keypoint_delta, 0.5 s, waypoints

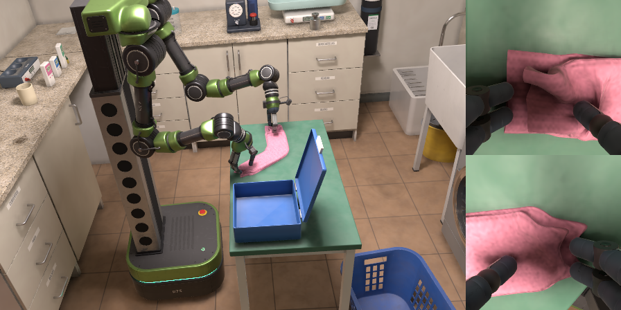R -44 1083 1430, 2 100 1, -81 2 -59, 44, tips 0 -31 145, 12 30 147, -12 30 147. L 93 1084 1709, 0 100 -2, 8 -2 -100, 50, tips 0 34 146, 12 -33 146, -12 -33 147. Camera 1928, -5 58 81, 100 8 0

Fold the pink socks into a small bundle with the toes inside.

R503505499503501502496501497t500499500i500501500m500500500 L499505496497499495503499504t500501500i500500500m500499500
